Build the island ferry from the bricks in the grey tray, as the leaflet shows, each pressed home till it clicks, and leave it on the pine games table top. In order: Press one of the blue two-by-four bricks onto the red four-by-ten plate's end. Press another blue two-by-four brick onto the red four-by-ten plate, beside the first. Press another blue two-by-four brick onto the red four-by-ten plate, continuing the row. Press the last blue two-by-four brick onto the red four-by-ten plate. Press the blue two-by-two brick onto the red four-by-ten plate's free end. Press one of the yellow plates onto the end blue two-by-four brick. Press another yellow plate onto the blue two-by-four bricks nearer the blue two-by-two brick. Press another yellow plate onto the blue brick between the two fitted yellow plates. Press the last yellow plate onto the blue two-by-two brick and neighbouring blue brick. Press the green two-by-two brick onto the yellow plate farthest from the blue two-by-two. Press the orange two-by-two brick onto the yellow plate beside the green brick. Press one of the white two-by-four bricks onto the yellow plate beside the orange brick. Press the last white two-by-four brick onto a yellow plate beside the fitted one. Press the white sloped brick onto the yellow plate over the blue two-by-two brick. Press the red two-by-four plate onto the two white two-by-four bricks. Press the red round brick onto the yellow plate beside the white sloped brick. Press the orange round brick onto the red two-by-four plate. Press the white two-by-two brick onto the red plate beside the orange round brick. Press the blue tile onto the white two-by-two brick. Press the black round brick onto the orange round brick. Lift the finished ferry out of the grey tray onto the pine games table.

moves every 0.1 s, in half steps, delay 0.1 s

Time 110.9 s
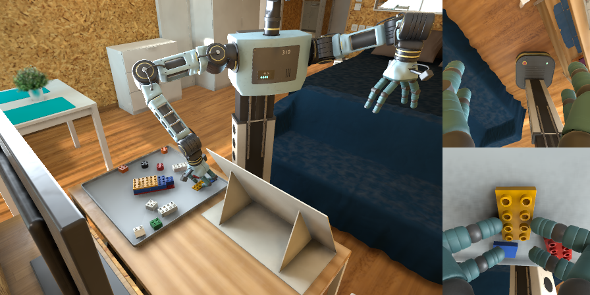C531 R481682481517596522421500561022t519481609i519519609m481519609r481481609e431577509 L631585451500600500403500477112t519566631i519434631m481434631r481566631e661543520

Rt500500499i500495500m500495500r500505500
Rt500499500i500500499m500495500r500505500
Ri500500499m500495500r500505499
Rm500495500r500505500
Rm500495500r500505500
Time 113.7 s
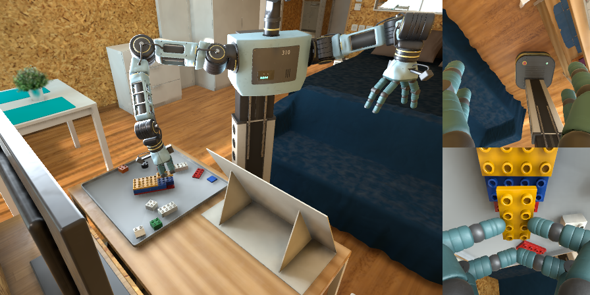C531 R447669481527596507474500597019t519482609i519518609m481505607r481495607e428558527 L631585451500600500403500477112t519566631i519434631m481434631r481566631e661543520

hold
R502498502
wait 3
R502498502
hold
hold
R504506500
R506516500502500500500t500509495i500485489
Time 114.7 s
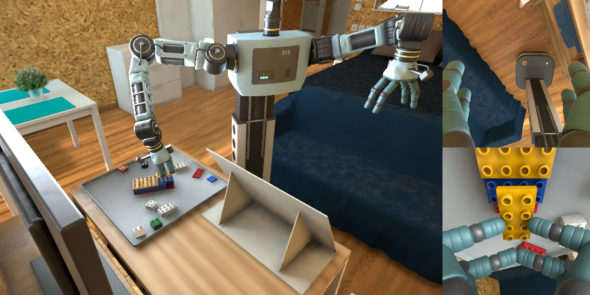C531 R447669481526596507474500597019t519482609i519518609m481505607r481495607e428558527 L631585451500600500403500477112t519566631i519434631m481434631r481566631e661543520

R506520500
R502520502
R500512502
hold
hold
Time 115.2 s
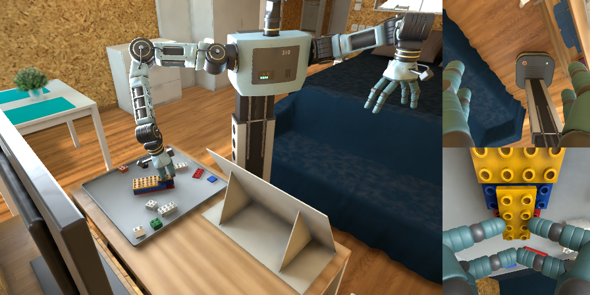C531 R448673481526596508474499596019t519482609i519518609m481505607r481495607e428561524 L631585451500600500403500477112t519566631i519434631m481434631r481566631e661543520

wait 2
R500500502
R500500502500502500500
R500502504
R500504502
R502508502
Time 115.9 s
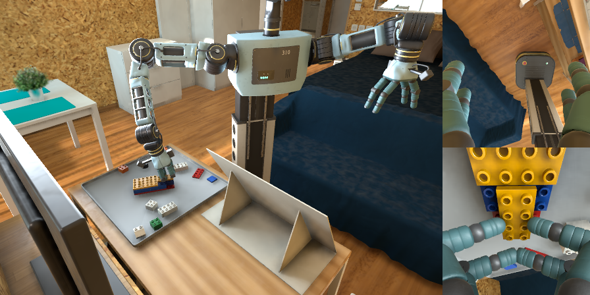C531 R448674481526596508475499597019t519482609i519518609m481505607r481495607e428561524 L631585451500600500403500477112t519566631i519434631m481434631r481566631e661543520

R502514502
R502518504
R504524504
R504528504
R504526502t500509495i500486492
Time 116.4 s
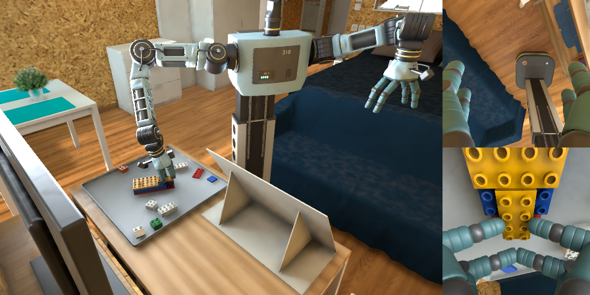C531 R448676481525597507475499597020t519483607i519519607m481505607r481495607e428562523 L631585452500600500403500477112t519566631i519434631m481434631r481566631e661543520

hold
hold
R502520504
hold
R502518504t500507497i500489495m500493494r500507494
R500510504t500502499i500496498m500498498r500503498
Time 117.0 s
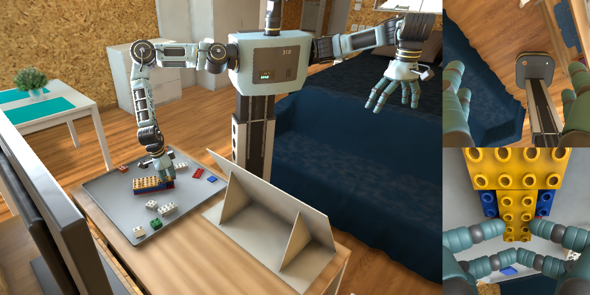C531 R448676481524597507475499597020t519483607i519519607m481505607r481495607e428562522 L631585452500600500403500477112t519566631i519434631m481434631r481566631e661543520

R500500504t500499500i500501500m500501500r500499500
R500496504t500497500i500503500m500503500r500497500
R500492502t500495501i500504502m500505500r500495500
R500490502t500493502i500505502m500514500r500485500
R502486502t500496502i500502501m500514501r500486501
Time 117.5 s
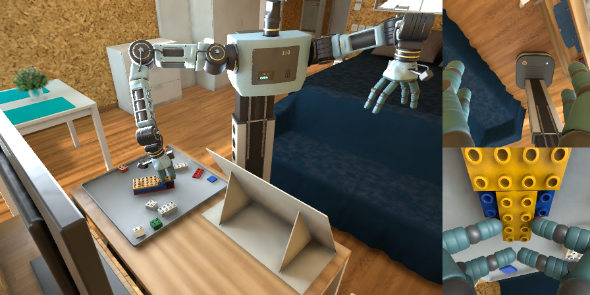C531 R447675481526596508475499597028t519478608i519523608m481512608r481488608e428561523 L630585451500600500403500477112t519566631i519434631m481434631r481566631e661543520

R502480504t500499501i500500501r500489501
R502470500500502500500t500501500
R501454482500510500500
R502444458500524500500
R501454420500544500500
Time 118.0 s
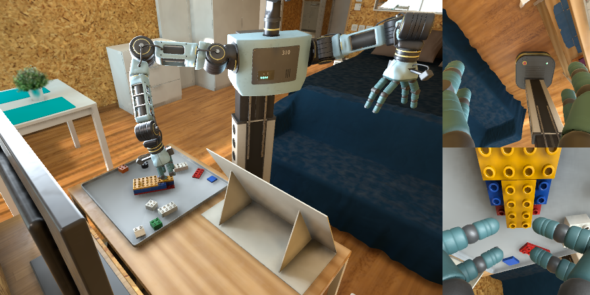C531 R448666476527596505483499599029t519477609i519523609m481523609r481478609e428558526 L631585451500600500403500477112t519566631i519434631m481434631r481566631e661543520

R501474388498560500500r500499500
R502490366498572500500
R502498358498576500500
R500498356498578500500
R498498358498578500500
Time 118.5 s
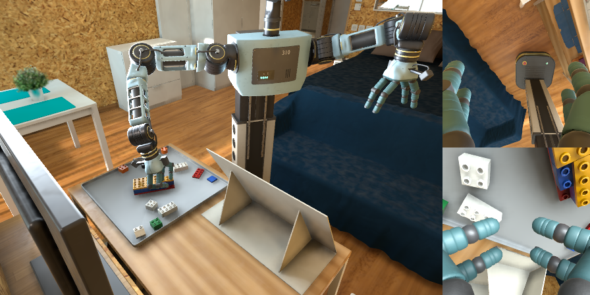C531 R448665450526596493530499595029t519477609i519523609m481523609r481477609e429567516 L631585451500600500403500477112t519566631i519434631m481434631r481566631e661543520

R498498366498576500500
R499500376496570502500
R498504396496558502500
R497508416496546502500e527536448
R499512442498534502500e524524461
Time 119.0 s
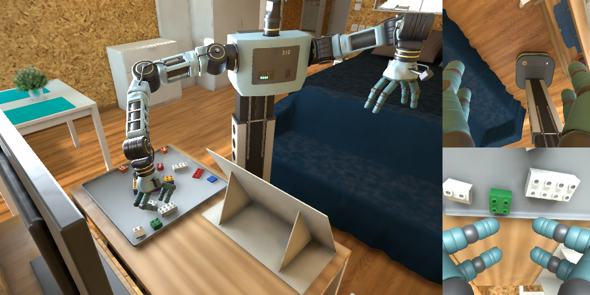C531 R447665422520596480573499568029t519477609i519523609m481523609r481477609e434578503 L631585451500600500403500477112t519566631i519434631m481434631r481566631e661543520

R500512464498522502500
R499508484
R500502494
hold
R502498502
hold
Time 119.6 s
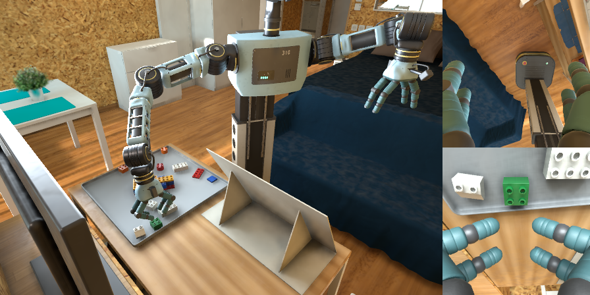C531 R447667419518596479578500563029t519477609i519523609m481523609r481477609e436580500 L631585451500600500403500477112t519566631i519434631m481434631r481566631e661543521

R502500502
R500512502
R502524504
R502542504500500502500
R502554504
R500550502
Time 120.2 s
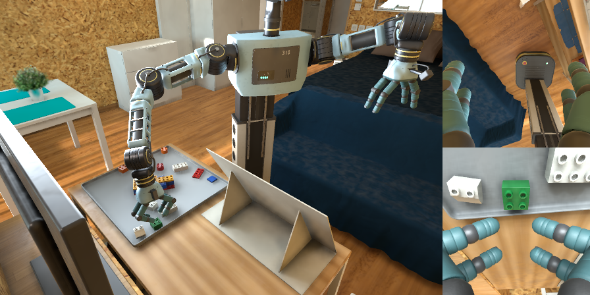C531 R447672419518596479577500563029t519477609i519523609m481523609r481477609e438583498 L631585451500600500403500477112t519566631i519434631m481434631r481566631e661543520

R502538502
R502520502
hold
hold
hold
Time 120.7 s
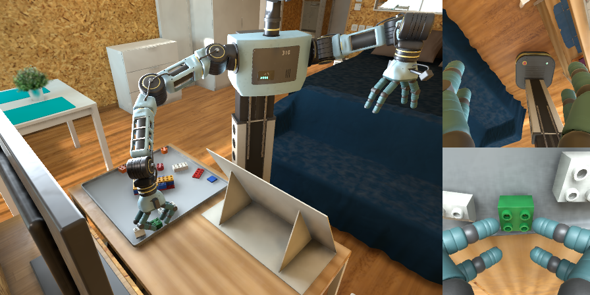C531 R447679419517596479578500563029t519477609i519523609m481523609r481477609e439586496 L631585451500600500403500477112t519566631i519434631m481434631r481566631e661543521

Rt500505500i500495500m500495500r500505500
hold
Rt500505500i500495500r500505500
Rt500499500i500500501m500496500r500505500
Rt500499500i500501500m500496500r500505500
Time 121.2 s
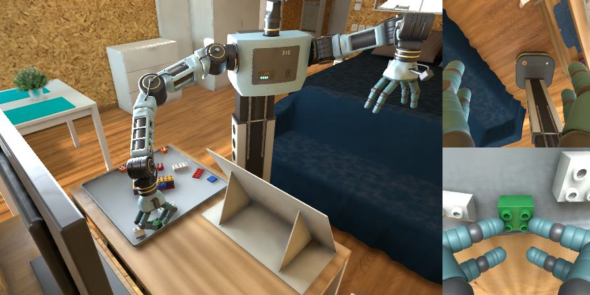C531 R447678419517596479578500563021t519481609i519519609m481518609r481482609e439586496 L631585451500600500403500477112t519566631i519434631m481434631r481566631e661543520

Rm500496501r500505500
Rm500496501r500505500
Rm500495500r500505500
Rm500495500r500505500
Rm500495500r500505500
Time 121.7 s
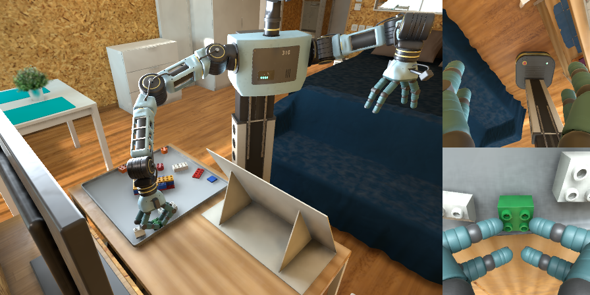C531 R447678419517596479578500563023t519480609i519520609m481511609r481490609e439586496 L631585451500600500403500477112t519566631i519434631m481434631r481566631e661543520

Rm500495500r500505500
Rm500495500r500505500
Rt500502500i500497499m500498499r500501499
Rt500503499i500495498m500497497r500502497
R500496504t500503499i500495498r500503497
R500488504t500503498i500495498m500496497r500504497
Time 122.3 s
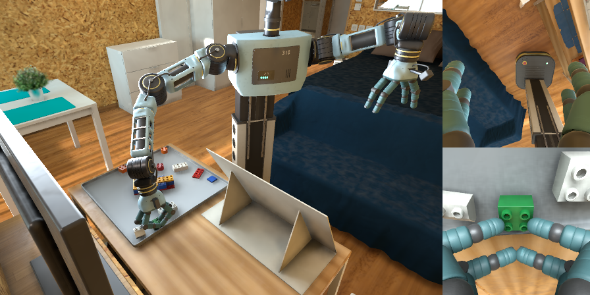C531 R447678419517596479578500563020t519482609i519518608m481506608r481494608e439586496 L631585451500600500403500477112t519566631i519434631m481434631r481566631e661543520

R500472502
R500442502t500504498i500494497m500496497r500505497
R496418508500502500500
R482412535500510500500i500493496m500495496
R462424564500518500500t500505497i500492495m500494495r500506496
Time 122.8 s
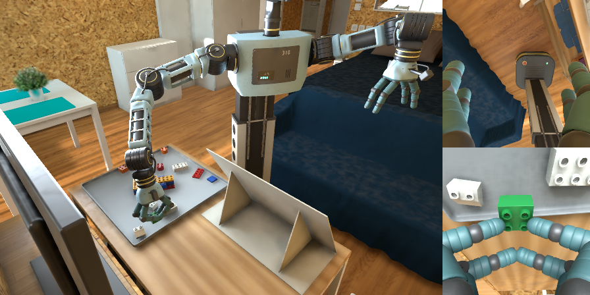C531 R446667420516596478579501562020t519482608i519518609m481506608r481495608e435579501 L631585451500600500403500477112t519566631i519434631m481434631r481566631e661543520

R443452593500524500500i500491495m500493495
R432476608500528498500t500506497i500490494r500507495
R429492616502530498500m500492495
R427498616502532498500t500507496i500489493m500492494r500508494
R429498614502532500500
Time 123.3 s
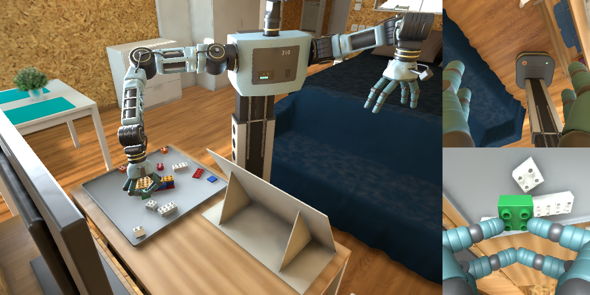C531 R432661442512596475590501544019t519482609i519518609m481506608r481495608e428564519 L630585451500600500403500477112t519566631i519434631m481434631r481566631e661543520

R430498610502530500500t500508495i500488492m500491493r500509493
R441502596502526500500e499466552
R453508579500520500500t500505497i500492495m500494496r500506496
R467512556500514500500t500504498i500494496m500496497r500504497
R480512537
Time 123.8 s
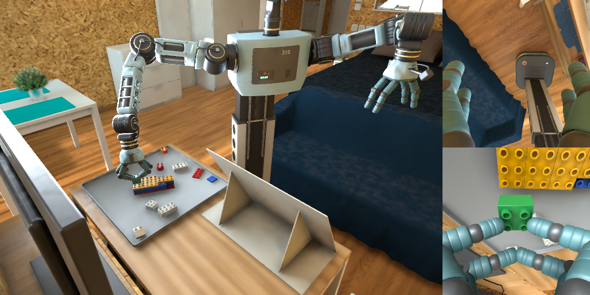C531 R418662462507596473596501526020t519482609i519518609m481506608r481495608e428556530 L631585452500600500403500477112t519566631i519434631m481434631r481566631e661543520

R489508519502504500500r500504497
hold
hold
hold
hold
R502510504
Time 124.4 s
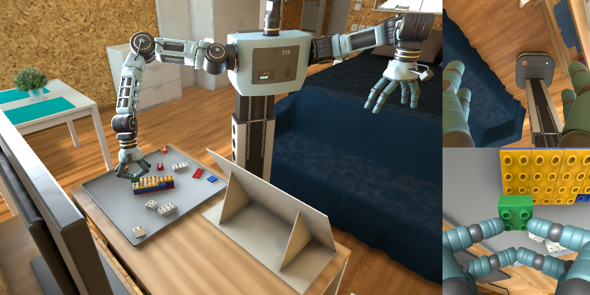C531 R417663463506596474597500525020t519482609i519518609m481506608r481495608e428556530 L631585451500600500403500477112t519566631i519434631m481434631r481566631e661543520

R502522504
R500528502
R500526502
R502516502
hold
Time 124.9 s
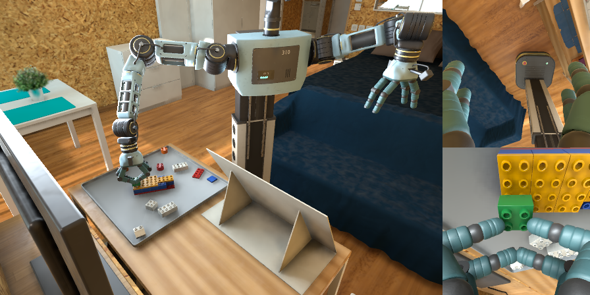C531 R418668463507596474597500525020t519482609i519518609m481506608r481495608e428559528 L630585451500600500403500477112t519566631i519434631m481434631r481566631e661543520

R500500502
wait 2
R502500502500502500500
R502502502
R502504502
R500506502
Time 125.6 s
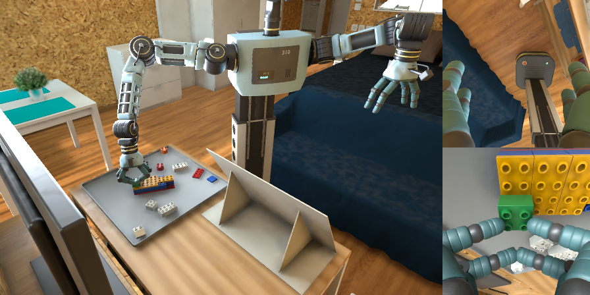C531 R417669463506596474597500524020t519482609i519518609m481506608r481495608e428559527 L631585451500600500403500477112t519566631i519434631m481434631r481566631e661543520

R500510502
R500514502
R502516502t500505498i500492496m500494496r500506496
R502518500i500491495m500493495r500507495
R502516500t500507497i500490494m500492494r500508494
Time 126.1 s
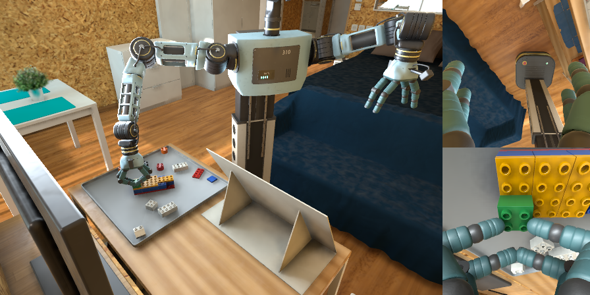C531 R417671463506596474597501524020t519482608i519518608m481506608r481495608e428560526 L631585452500600500403500477112t519566631i519434631m481434631r481566631e661543520

Rt500507497i500488494m500491493
Rt500508496i500487493m500490492r500510492
hold
R500514502498500498500
Rt500509496
hold
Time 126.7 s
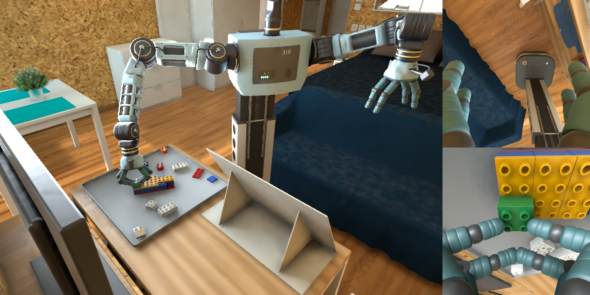C531 R417671463506597474597501524020t519482608i519518607m481506608r481495608e428561526 L631585452500600500403500477112t519566631i519434631m481434631r481566631e661543520

R500512502t500507497i500490495m500492494r500508494
R500508502t500502499i500496498m500497498r500503498
R500502504t500499500i500501500m500501500r500499500
R500498504t500496500i500503500m500503500r500497500
R500494504t500495501i500505501m500505500r500495500
R502490502t500493503i500508503m500515500r500484500
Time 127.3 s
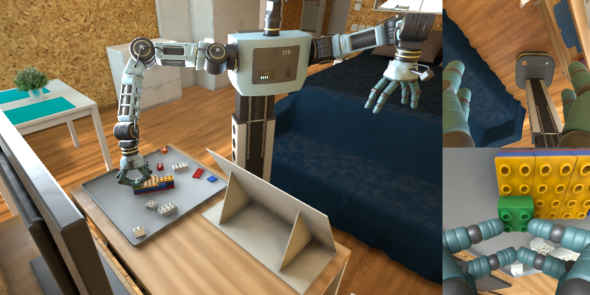C531 R417671463506596474597500524023t519480607i519519607m481508609r481493608e428560526 L631585451500600500403500477112t519566631i519434631m481434631r481566631e661543520

R502486502t500497502i500506503
R502478502t500501500i500501501
R500470506500498500500t500502499i500498500m500505500r500495500
R491456521500490500500
R478446539500482500500
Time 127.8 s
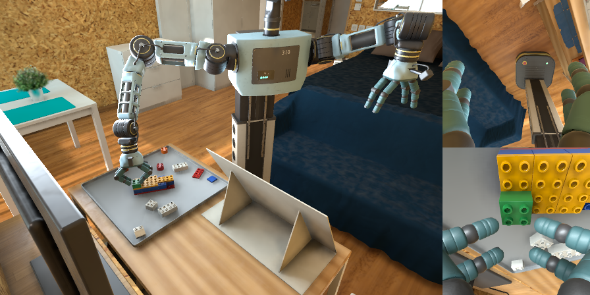C531 R417667463506596474597500525030t519477609i519524609m481522609r481478609e428557529 L631585451500600500403500477112t519566631i519434631m481434631r481566631e661543520

R462454568500468500500e504486566
R447474595500454500500
R438492612498446498500
R435500618498444498500
R437504614500444498500
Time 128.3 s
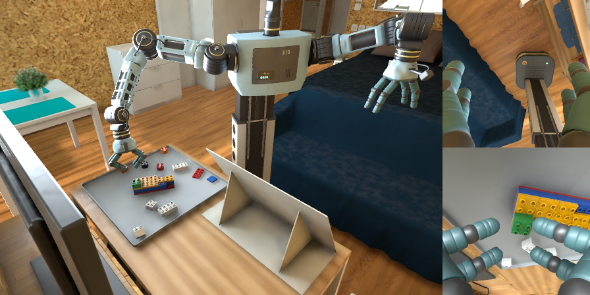C531 R407660480513596476586501551029t519477609i519523609m481523609r481477609e429557544 L631585452500600500403500477112t519566631i519434631m481434631r481566631e661543520

R442508606500448500500
R453520587500456500500e501536524
R464530568500468500500
R477534545502480500500
R486526527502488502500
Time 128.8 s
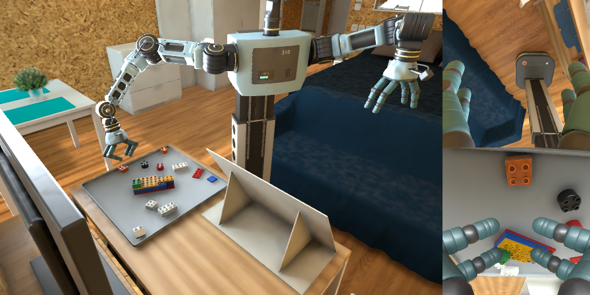C531 R396664500522596481564500577029t519477609i519523609m481523609r481477609e429564549 L631585451500600500403500477112t519566631i519434631m481434631r481566631e661543520

R495516512
hold
hold
hold
R500498502
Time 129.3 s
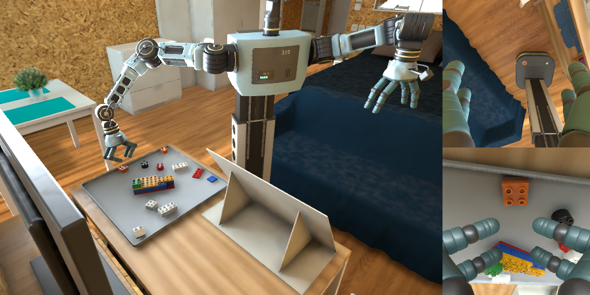C531 R395667502521596483561500579029t519477609i519523609m481523609r481477609e429565548 L631585451500600500403500477112t519566631i519434631m481434631r481566631e661543520

R500500502
R500510502
R500524502
R500542502
R500552502498498500500
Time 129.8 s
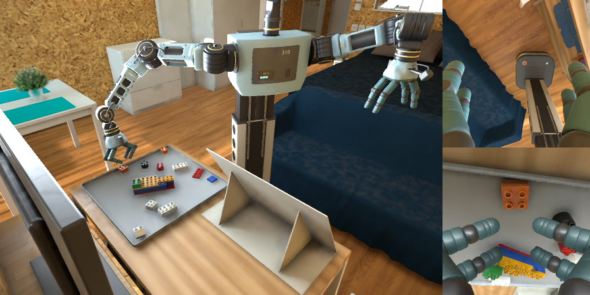C531 R395671502522596483561500579029t519477609i519523609m481523609r481477609e428568547 L631585451500600500403500477112t519566631i519434631m481434631r481566631e661543520

R500548500
R500536502
R500518502
R500506502
hold
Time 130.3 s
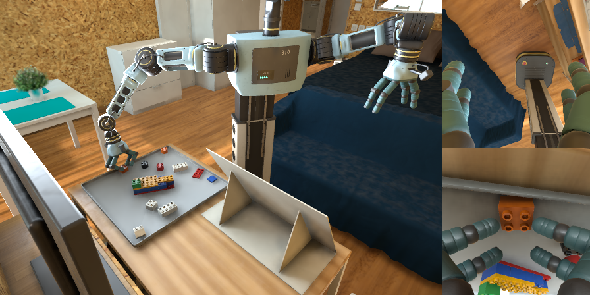C531 R395678502522596483561500579029t519477609i519523609m481523609r481477609e428573544 L631585451500600500403500477112t519566631i519434631m481434631r481566631e661543520

hold
hold
Rt500504501i500495500m500495500r500505501
hold
Rt500505500i500495500m500495500r500505500
Rt500505500i500495500m500495500r500505500
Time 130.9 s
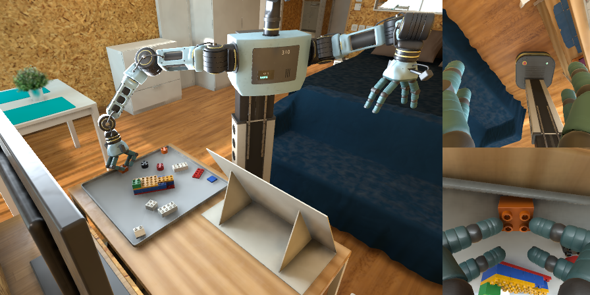C531 R395678502522596483561501579020t519482609i519518609m481518609r481482609e428573544 L631585451500600500403500477112t519566631i519434631m481434631r481566631e661543520

Rt500505500i500495500m500495500r500505500
R502500502t500500499i500499500m500495500r500505500
Rt500500499m500495500r500505500
Rm500495500r500505500
Rm500495500r500505500
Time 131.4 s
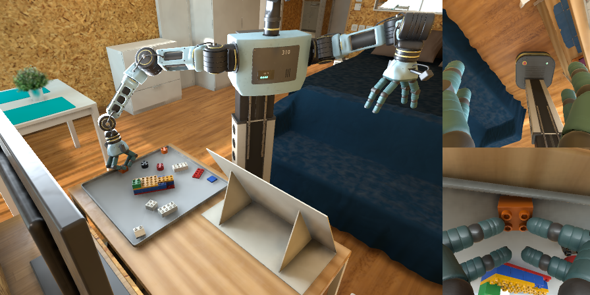C531 R395678502522596483561501579020t519482609i519518609m481512609r481489609e428572543 L631585451500600500403500477112t519566631i519434631m481434631r481566631e661543520

Rm500495500r500505500
Rm500495500r500505500
Rm500499500r500501500
Rt500504498i500494497m500497497r500504497
Rt500507495i500489493m500492493r500508492
R502498502t500509493i500486490m500490490r500511490
R502488502m500491492r500509492
